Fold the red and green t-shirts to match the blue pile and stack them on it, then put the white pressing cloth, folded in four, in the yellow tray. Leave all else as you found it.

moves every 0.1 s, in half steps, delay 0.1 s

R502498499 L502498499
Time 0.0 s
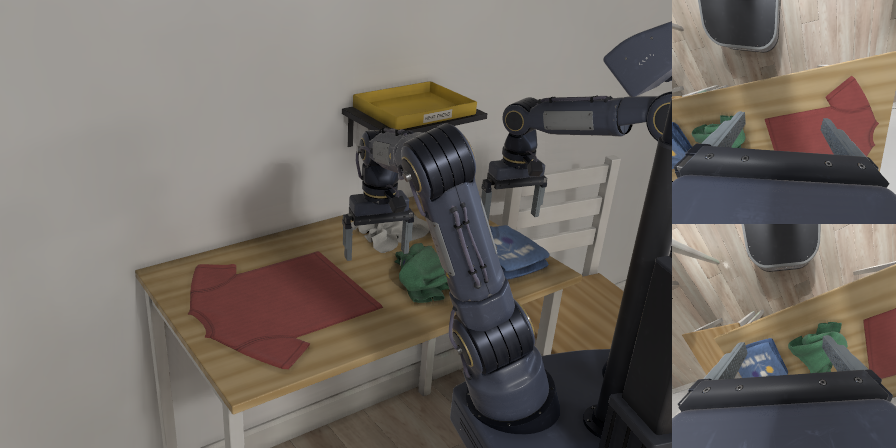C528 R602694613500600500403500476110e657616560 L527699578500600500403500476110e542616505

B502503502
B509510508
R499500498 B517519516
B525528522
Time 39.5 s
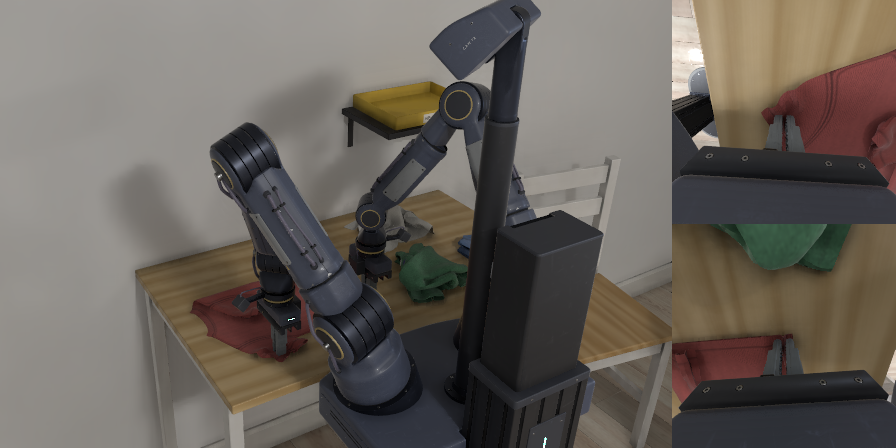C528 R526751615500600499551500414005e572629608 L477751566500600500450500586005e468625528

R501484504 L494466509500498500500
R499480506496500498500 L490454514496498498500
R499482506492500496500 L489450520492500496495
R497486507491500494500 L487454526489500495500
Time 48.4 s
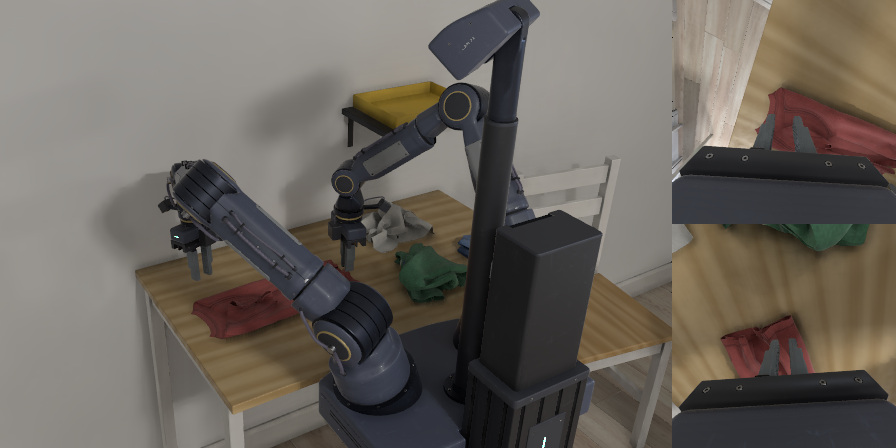C528 R514739631500600500534500406013e572631611 L432731607506599491565503576025e449647541

R503522498 L497528495501526497500
R503524498 L498528497499526496500
R503524501 L497530495498528497500
R503524501 L498530497498526497500
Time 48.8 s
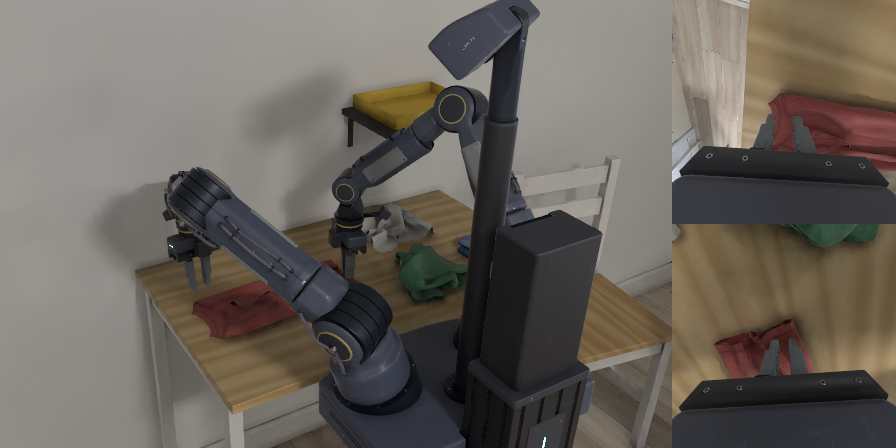C528 R514743631500600500534500406013e570633612 L431737606507599489578501563025e446651542

R503514501 L499518498501516497500
hold
hold
hold
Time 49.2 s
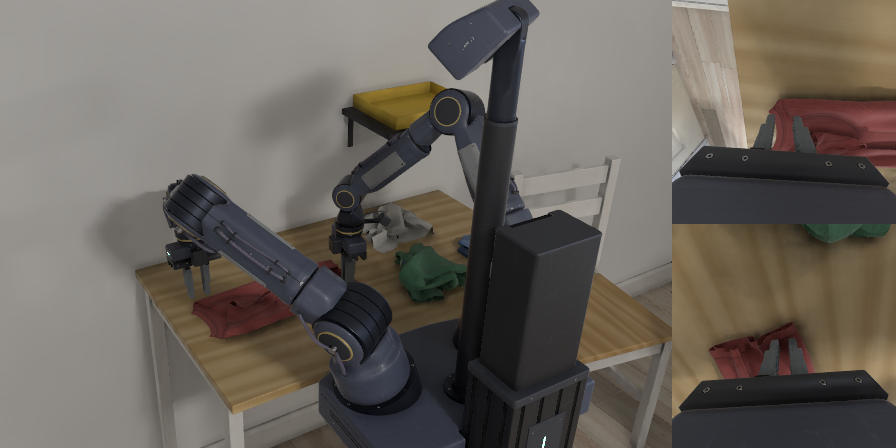C528 R515747631500600500534500406013e568634613 L430742606508599488586500550025e445654543

R502498499
hold
hold
L502496499
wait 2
L504498499
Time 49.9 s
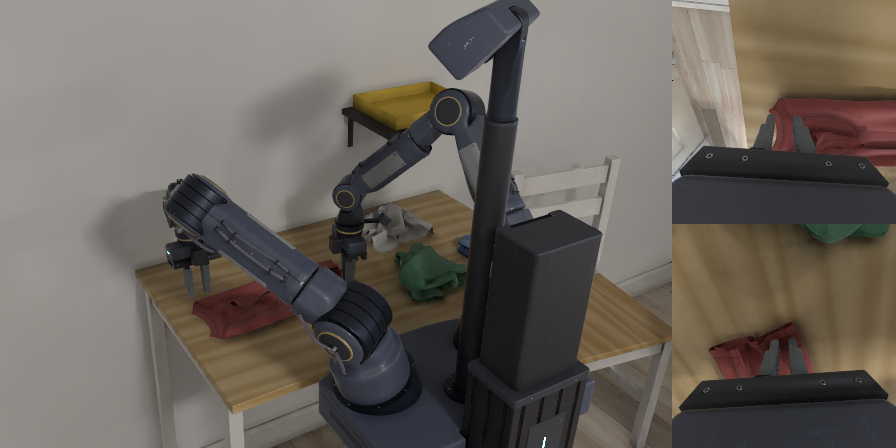C528 R515747631500600500534500406013e568634613 L430742606508599488586500550025e445654543

hold
hold
R502500499
R502502499
hold
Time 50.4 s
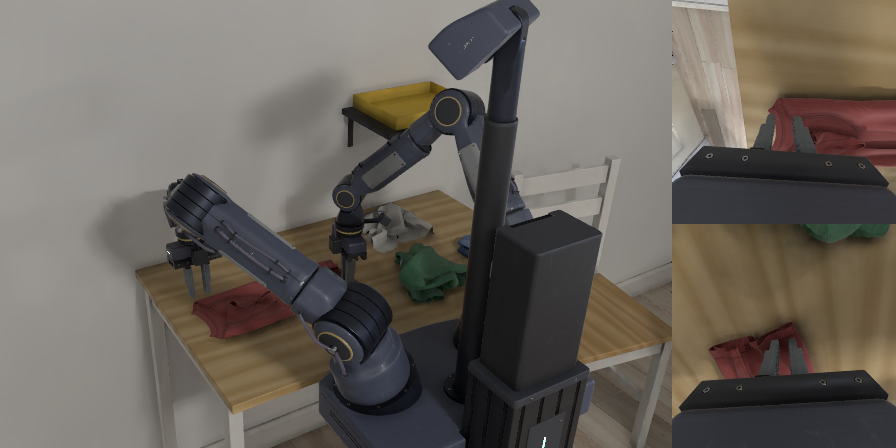C528 R515747631500600500534500406013e568634613 L430742606508599488586500550025e445653543

R503502501
L502498499
R502502499
hold
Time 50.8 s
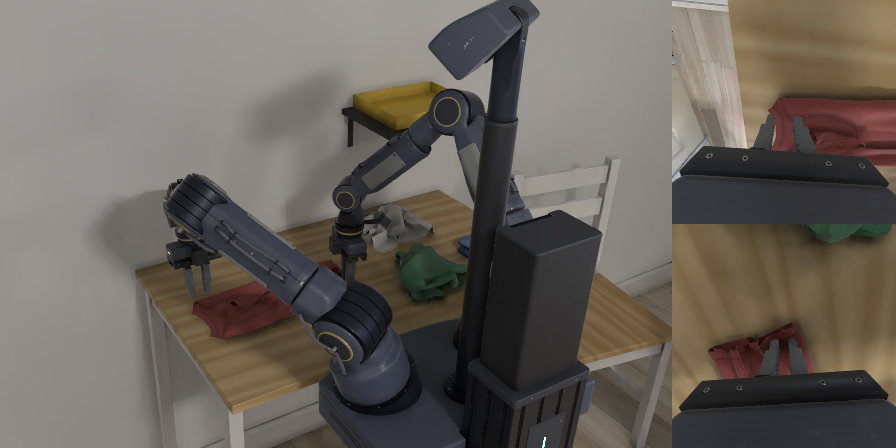C528 R515748631500600500534500406013e568634613 L430742606508599488586500550025e445653543

hold
hold
R505500497
R508500490
R508500487
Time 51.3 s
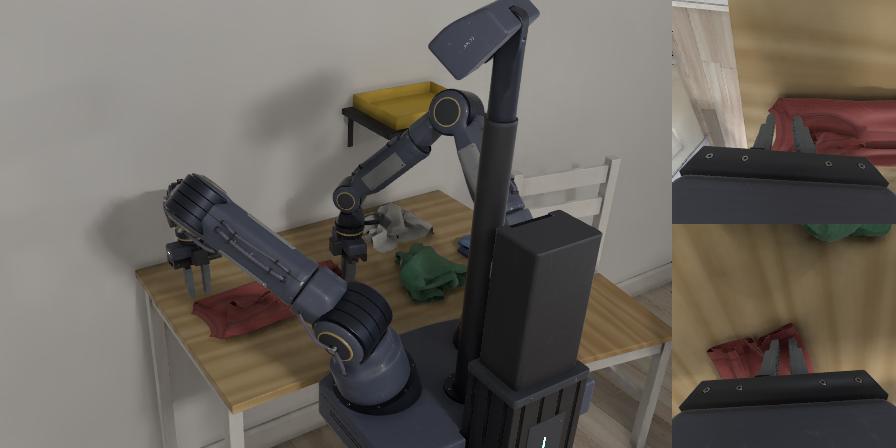C528 R515748631500600500534500406013e568634613 L430742606508599488586500550025e445654543

R510500486
R511502488
R508500487
R510500486
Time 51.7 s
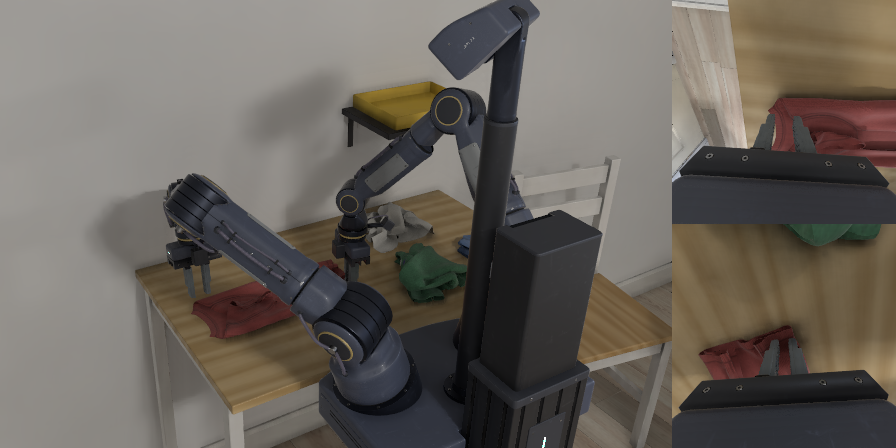C528 R517749628500600500534500406013e569633612 L430742606508599488586500550025e445654543

R510500486
R510502486
R510502486
R508500490
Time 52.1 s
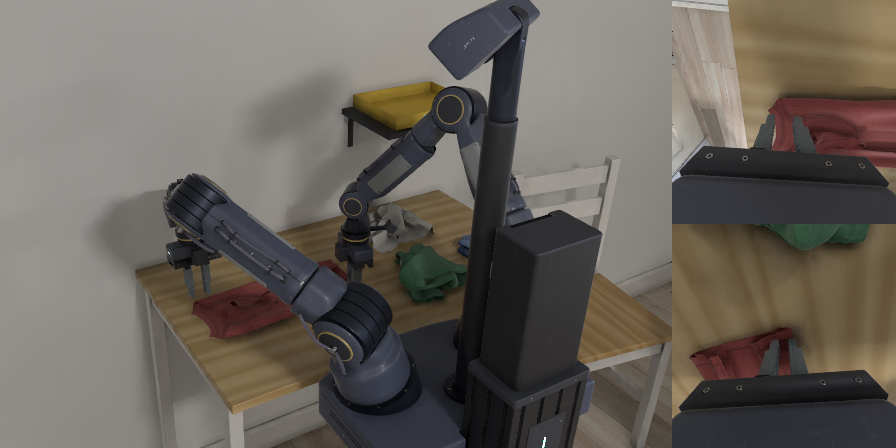C528 R518749625500600500534500406013e569632611 L430742606508599488586500550025e445654543

hold
hold
hold
R495464496500508500504
R489430491500518500507
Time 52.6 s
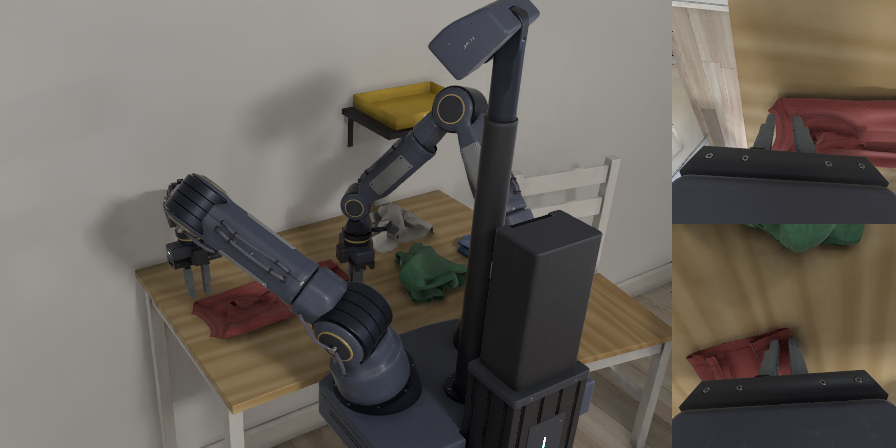C528 R519749624500600500534500406013e569632611 L430742606508599488586500550025e445654543

R484424487502522499500
R478438486502524499500
R471460483502528503500
R465476478505532507500
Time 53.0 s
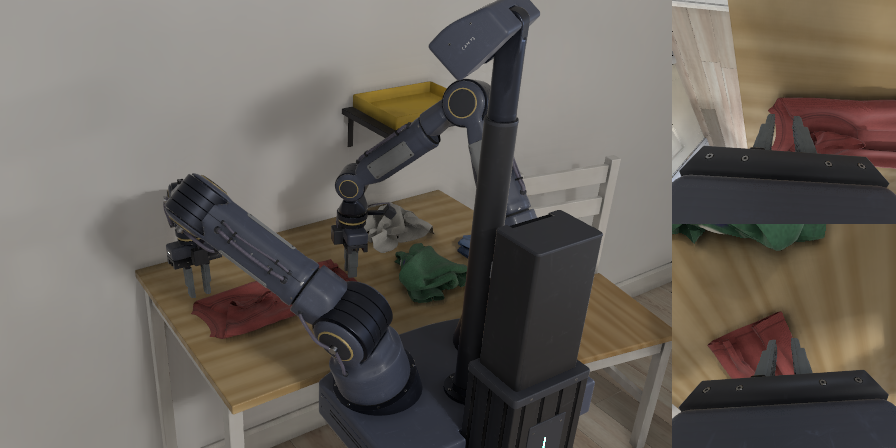C528 R515735622500600501520501402020e573626605 L430741605508599488586500550025e445654543

R456482472505532507500
R444482465505532507500
R438484460505532507503
R432486455505534507500
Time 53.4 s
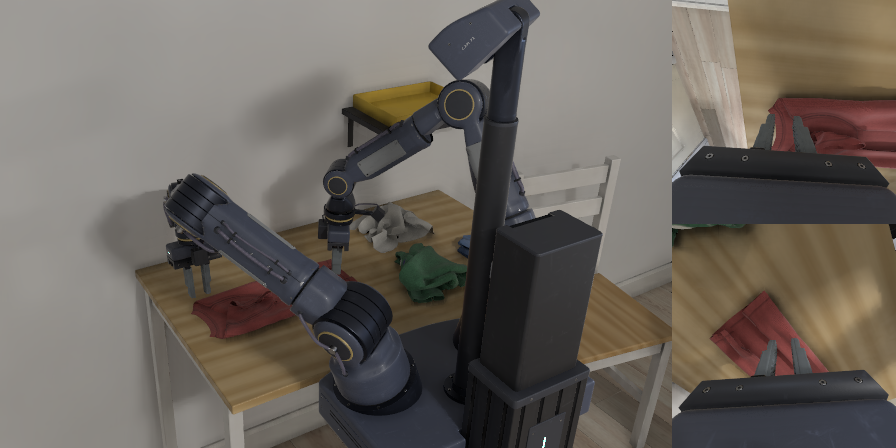C528 R505731616496600504496504400020e568625598 L430742606508599488586500550025e445654543

R428488452506534508500
R421490450506534508504
R420490448506532508500
R420492448505532507500
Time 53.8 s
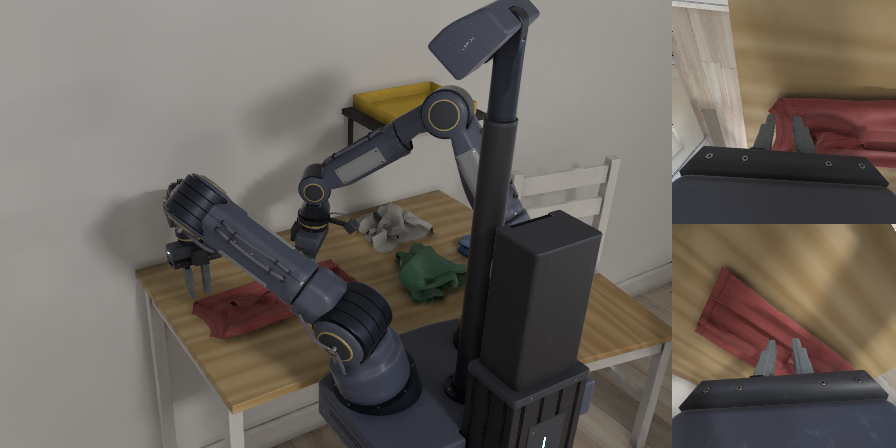C528 R490728606493599509471507405024e558626589 L430742605508599488586500550025e445654543

R423492449505534507500
R425494452504534509500
R428494455504534509500
R434498461506532508500
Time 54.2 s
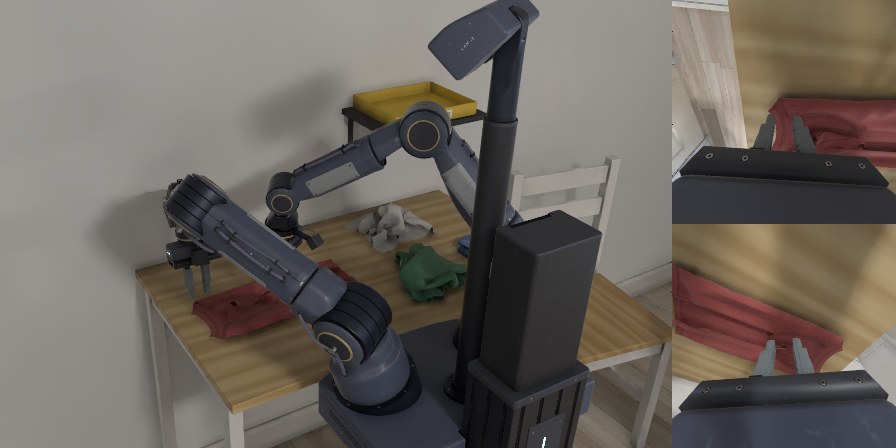C528 R472727596491599515448508415024e546631578 L430742606508599488586500550025e445654543

R439508464504530509500
R442518465501530509500
R445532470501530509500
R445546470501530509500
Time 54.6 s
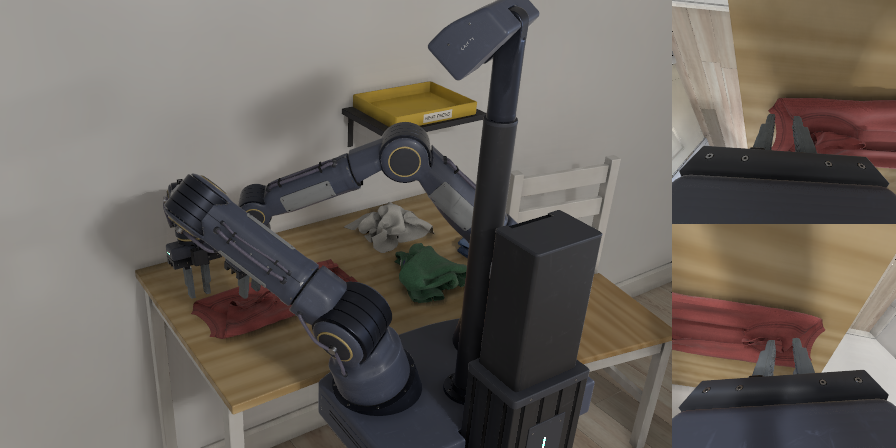C528 R460728588489598519431507428024e536640569 L430742605508599488586500550025e445654543

R447556469500530510500
R453558474500528510500
R473536485500516507500
hold
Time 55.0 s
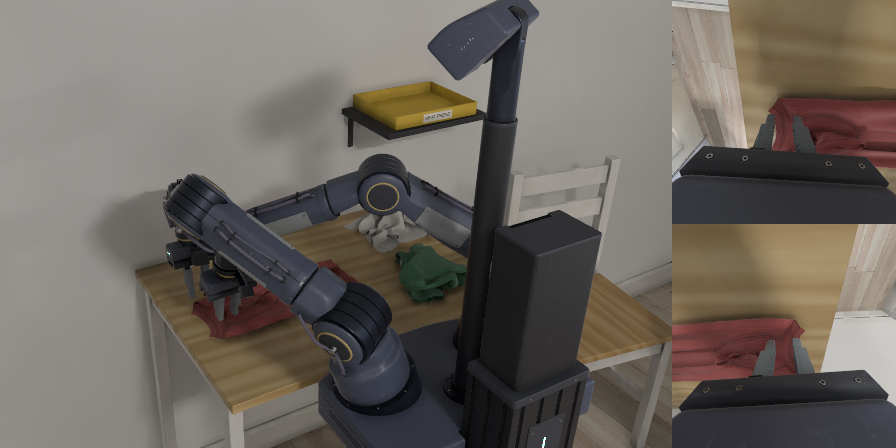C528 R448739582488597522416502445024e526654563 L430742605508599488586500550025e445654543

hold
hold
hold
hold
hold
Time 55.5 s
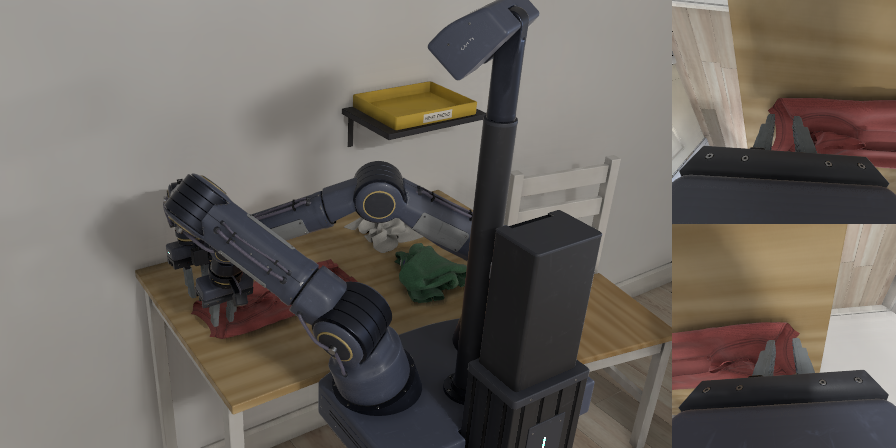C528 R445742581487597522414500449024e526655562 L430742606508599488586500550025e445653543

R504498499
hold
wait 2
R504510502502502499504 L503512501502500499503
R503522505504504495506 L506524501503500498505
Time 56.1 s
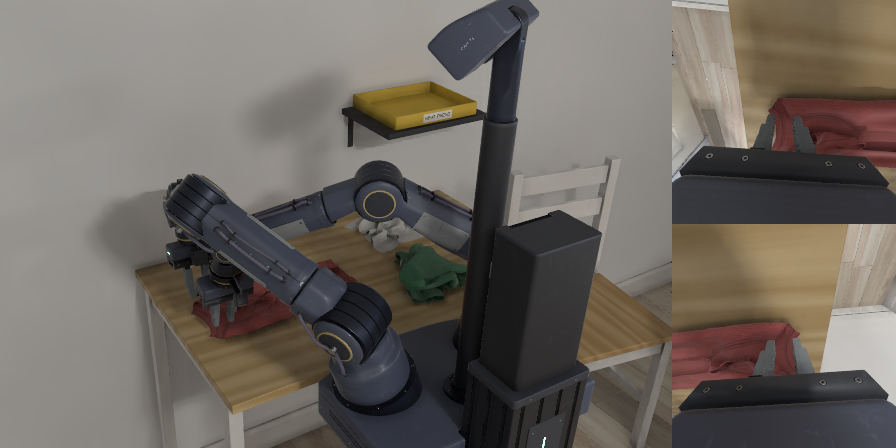C528 R446742581487597522414500449024e526655562 L430742606508599488586500550025e445654543

R503530505504502495500 L506530501504498495500
R503526505504502495500 L507526503504498495500
R505516504 L506516501
L503504501
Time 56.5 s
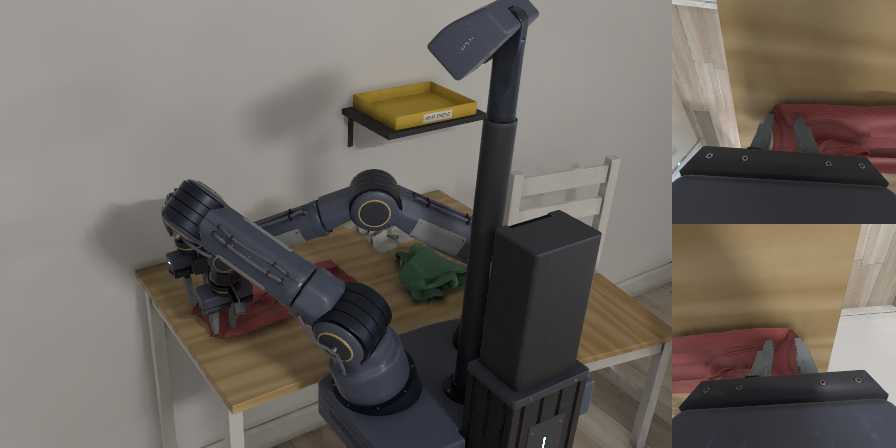C528 R446747582491596525413505451030e523660561 L431747606511599490586496551030e443657543

hold
hold
hold
R502500499 L502502499
R503504501 L503504498
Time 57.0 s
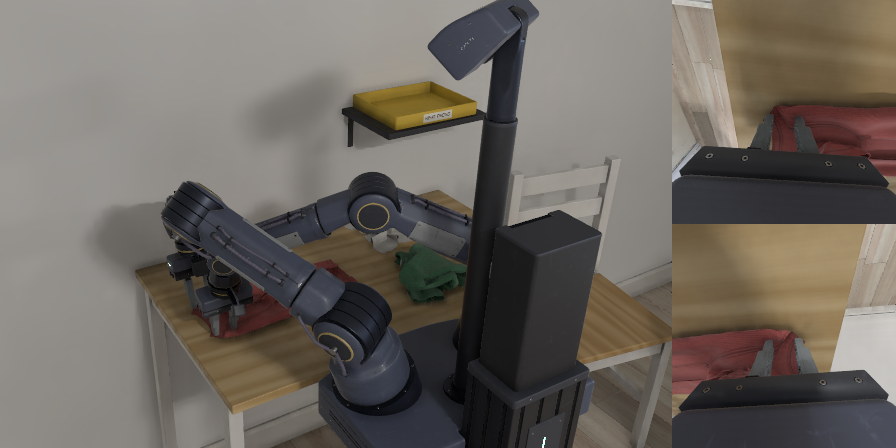C528 R446748582492596525413505451030e523661561 L431748606511599490586495551030e443657543

R501506502 L503506498
R501506502 L503504498
R503504501 L503504498
R503504501 L504504499
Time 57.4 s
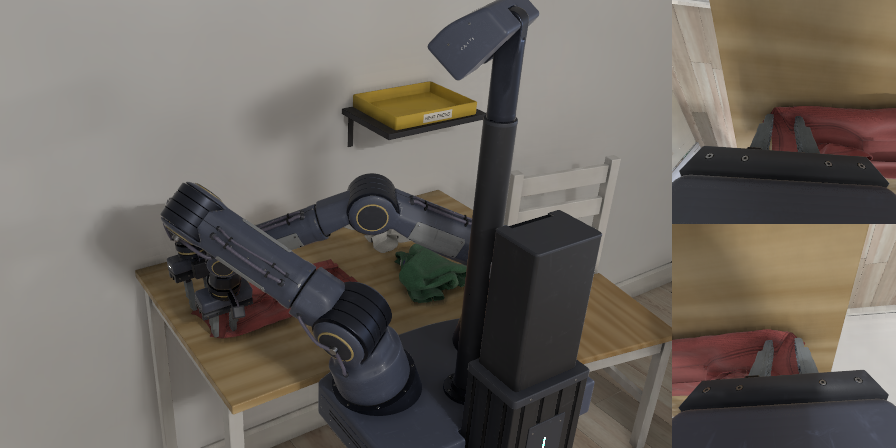C528 R446749582492596525413505451030e523661562 L431750606511599490586495551030e443658543

R503504501 L503506501
R502506503 L503506501
L502506499
hold
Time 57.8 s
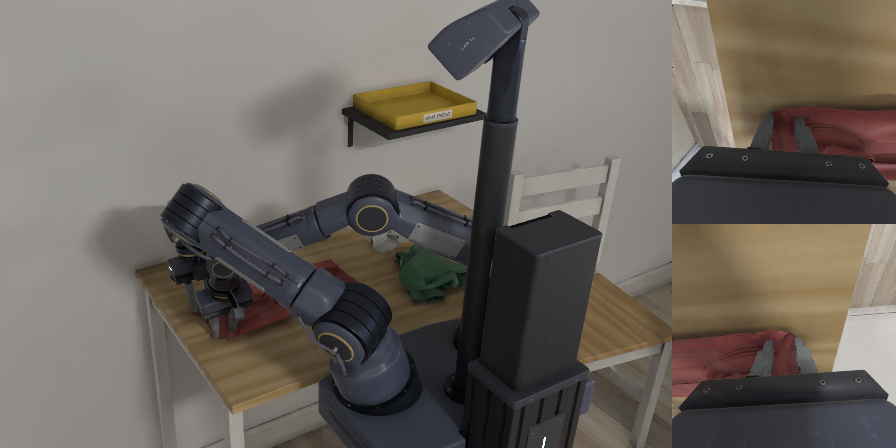C528 R446750583492596525413505451030e522662562 L431751606511599491586495551030e442658543

R503504501
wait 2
R503504501500500500495 L503504498500500500495
hold
R503506501
hold
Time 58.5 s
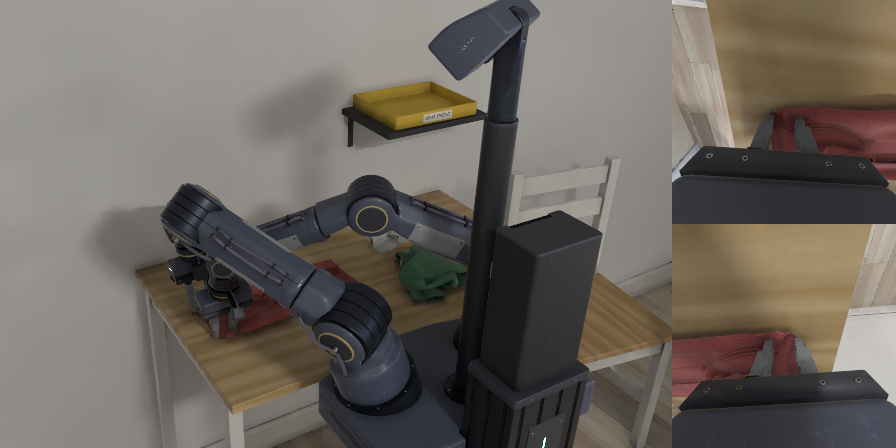C528 R446750583492596525413505451030e522662562 L431751606511599491586495551026e442658543

hold
R503504501 L502504499
R503504501500500500496 L502504499498500501496
hold
R502506499 L501504497
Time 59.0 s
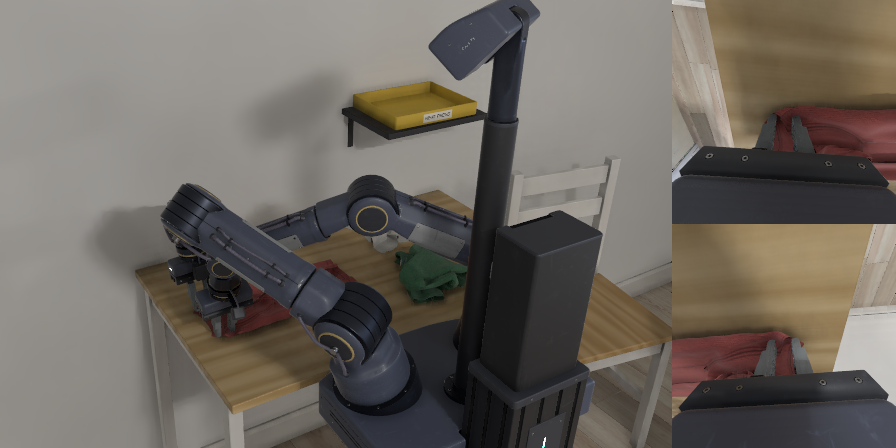C528 R446750583492596525413506451022e522662562 L431751606511599491586495551022e442658543

hold
R502506499499500503495 L501504497500500500495
hold
R502506499
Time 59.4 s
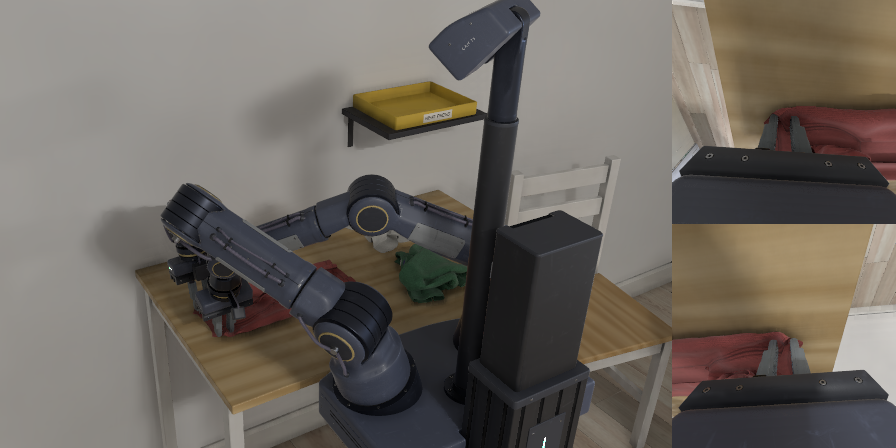C528 R446750583491596526413505451017e522662562 L431751606512599491586494551017e442658543

R502504499
R502504499500500500496 L501504497498500501496
hold
R503506498
hold
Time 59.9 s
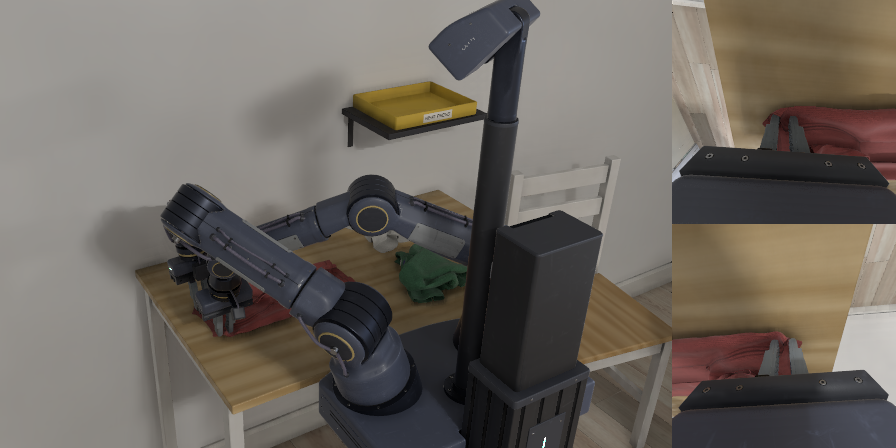C528 R446750583492596526413505451014e522662562 L431751606512599491586495551013e442658543

R502506499498500501493 L501504497498500501493
R502506499497500499493 L501504497498500501493
hold
R503506498500500500500
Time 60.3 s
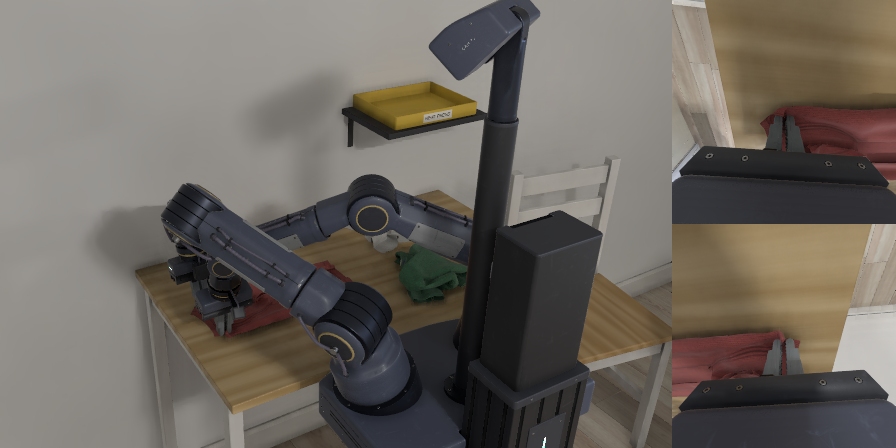C528 R446750583492596525413505451006e522662562 L431751606511599491586495551004e442658543

hold
R503506498500500500490
hold
hold
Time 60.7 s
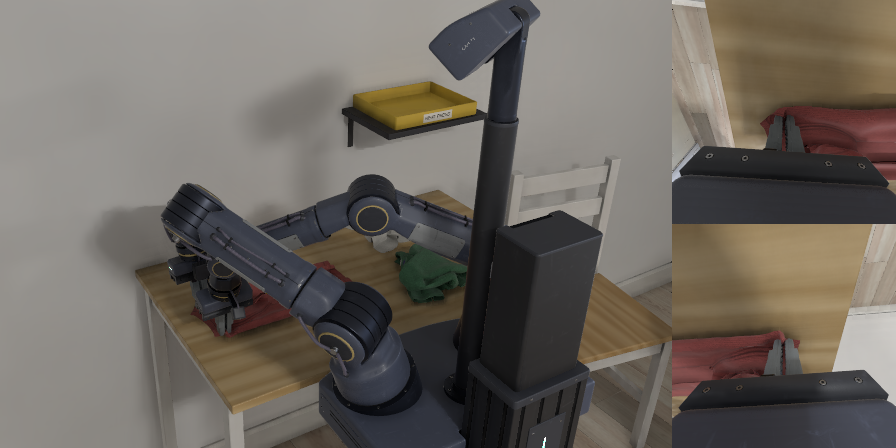C528 R446750583492596526413505451004e522662562 L431751606511599491586495551004e442658543

hold
hold
hold
hold
hold
hold
hold
hold
hold
hold
hold
hold
hold
L501504497
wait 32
R509488503496498505500 L507486500496500505500
R518470505492496510500 L515466504495500511500
R523456508492496510500 L521452510495502511495
R528454512495498506500 L525448512496502508500
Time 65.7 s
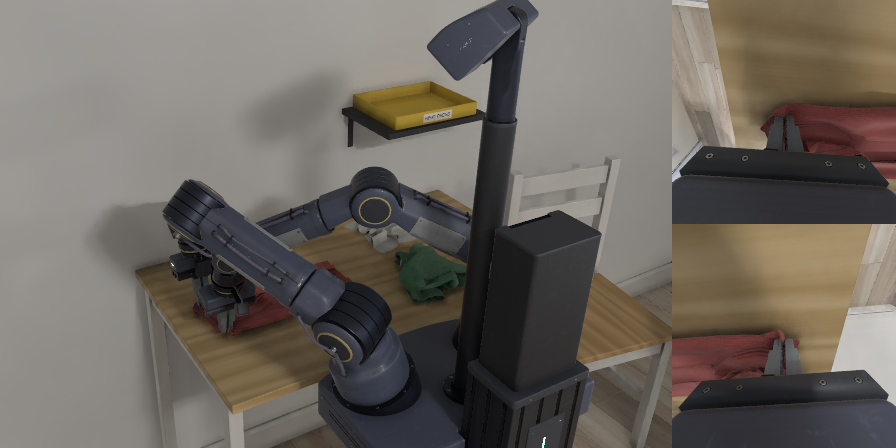C528 R447747583488597523414501450004e525656563 L432748607508599489586499551003e444656544

R529454517496498505500 L527452515495500506500
R531454517497498507500 L531452517496500505500
R533454519497498507500 L533456519497500507500
R535456519496498505500 L535458519497502507500
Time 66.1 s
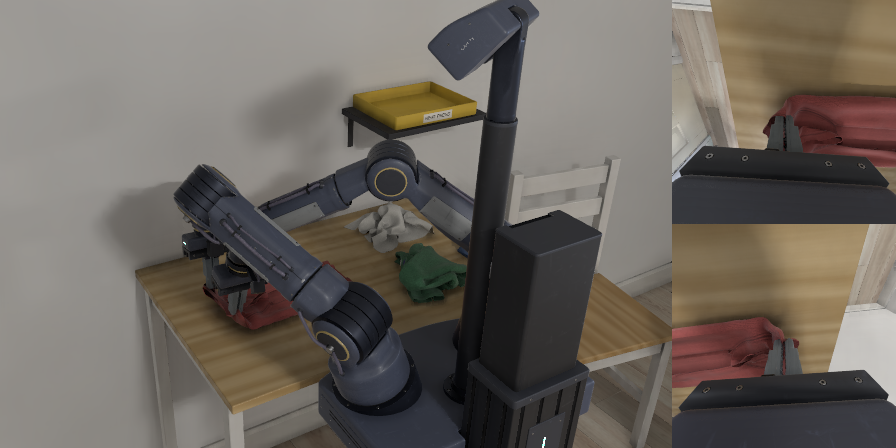C528 R453738587482597519415495448004e532645566 L438737610503599485586505550002e449650547

R536462521496498505500 L536462521496502505500
R536466521496500505500 L538466523496500505500
R539470521497498507500 L540470523496500508500
R543472524496498508500 L543472524494502509500
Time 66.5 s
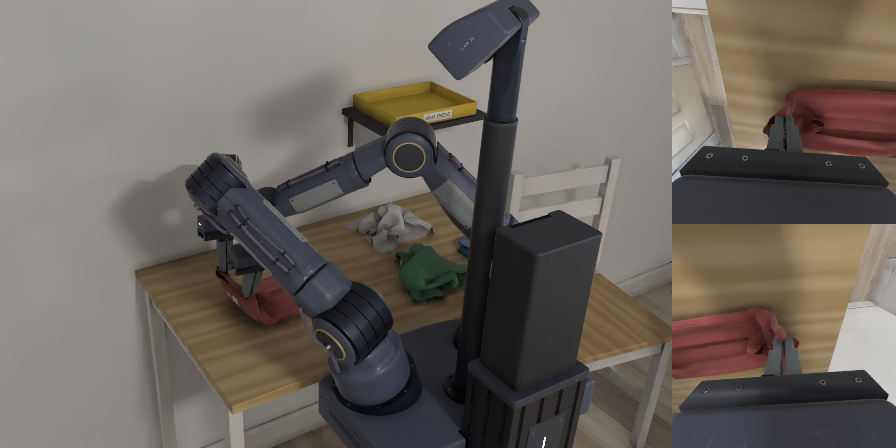C528 R460730591478596517415490448004e541635570 L445729615499599483586510549002e454647550

R547472526494498509500 L544474525494502509500
R547474529494498509500 L545476527495502511500
R549476529496496508500 L549476529495502511500
R549480529496496508500 L551478528494502509500
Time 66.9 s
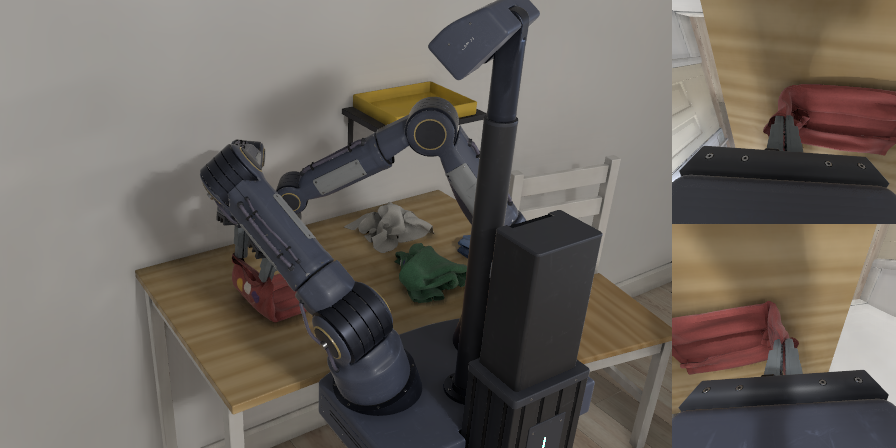C528 R469724597472595513417483447004e551627576 L454724620492597479586518548002e460645557

R547486526494498509500 L548486527494502509500
R545490527494498509500 L545490527495502511500
R544496525496498508500 L544496525497500509500
R543502524496498508500 L541502525496500508500
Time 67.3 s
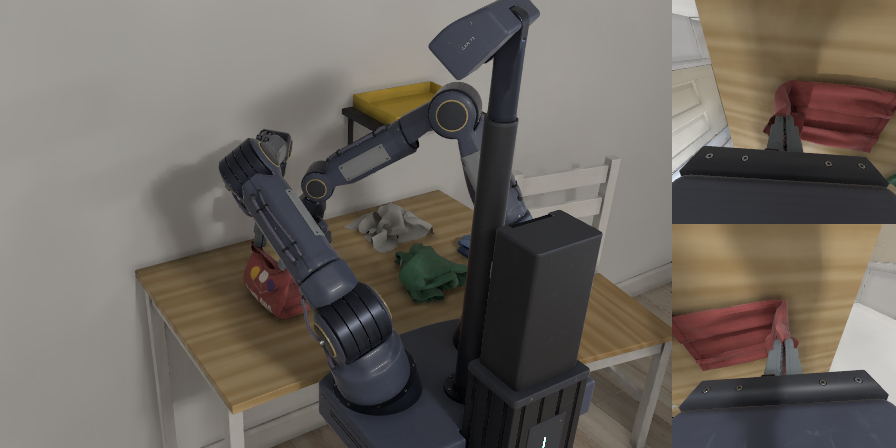C528 R479721603465593509420475446004e562622583 L464721626485596475585526546002e467646565

R540508523496498508500 L540510523496502508500
R541512525496496508500 L541514525496502508500
R540516523496496508500 L540516523496502508500
R539520521496498508500 L540520523496502508500
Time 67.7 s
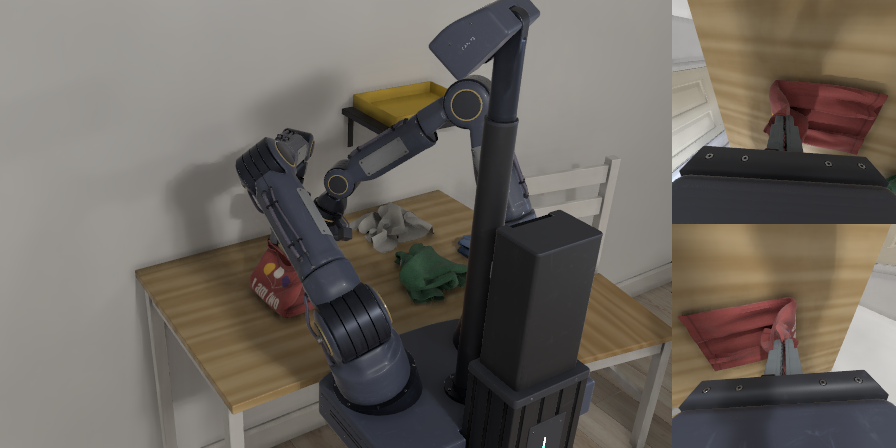C528 R487722608461592506422470445004e571620590 L472722631480594473584531544002e474649573

R539522521496498508500 L539522521497502509500
R539522521494498509500 L538524520495502511500
R535524519494498509500 L535524519496502508500
R533524519496498508500 L535524519496502508500
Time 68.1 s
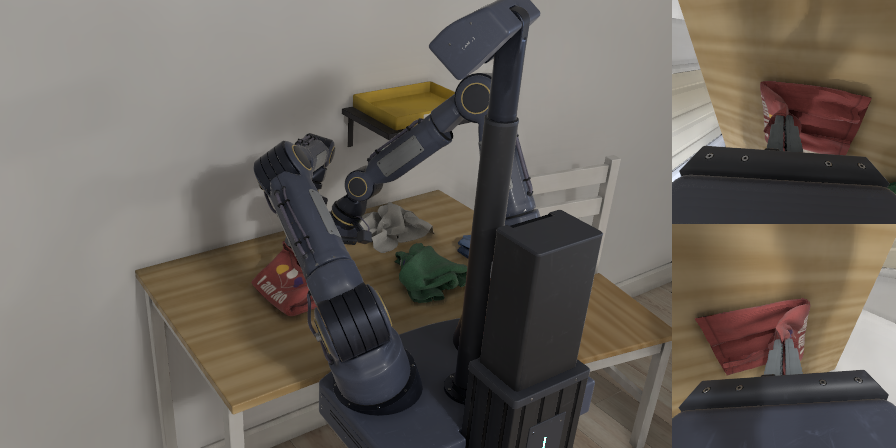C528 R496727614455589501425463445004e578621598 L481727637473591470582539542002e481654581

R534524518496498505500 L533524519497500507500
R534526518496498505500 L534526518497500507500
R531528517496498505500 L531528517496500505500
R530530516496498505500 L530530516496502505500
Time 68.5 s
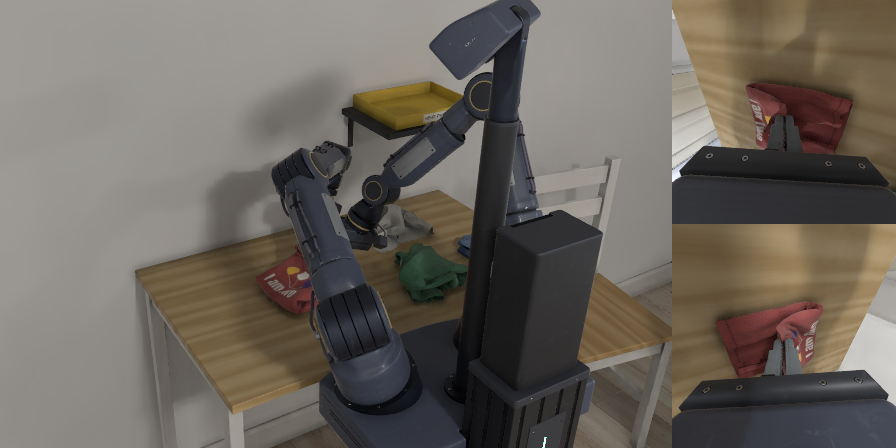C528 R503733618450587498428458445004e584624607 L488733641468589467580544540002e489660587

R530532516497498507500 L527532515499502506500
R529534514 L527534515499502506500
R526536513498498504500 L526536513498500504500
R524536513496498505500 L525534512496500505500
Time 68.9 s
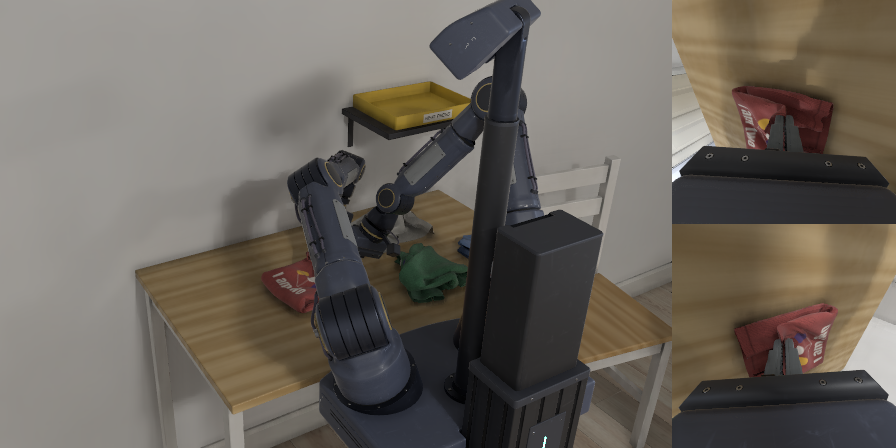C528 R509740622447585496430454445004e590630617 L494740645465587466579548539002e496668592

R515522507 L515520507
R506506501
hold
hold
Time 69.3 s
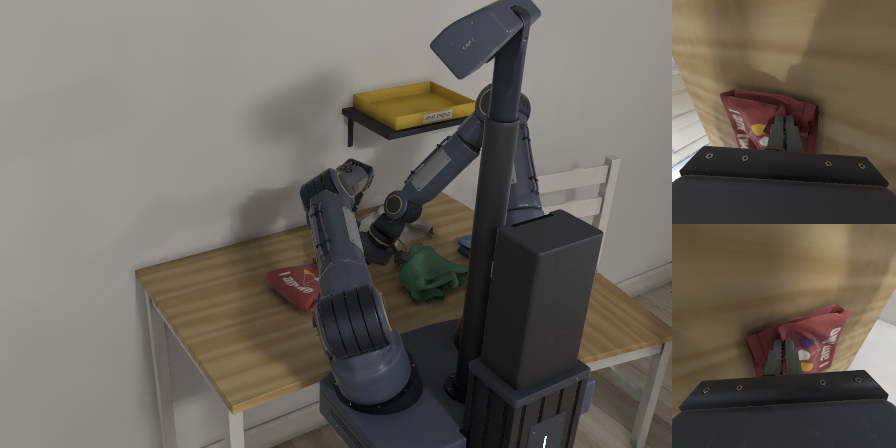C528 R513745624445584494432451445004e593635623 L498745647463585464578550538002e501674595

L501500497
hold
R498500497
hold
hold
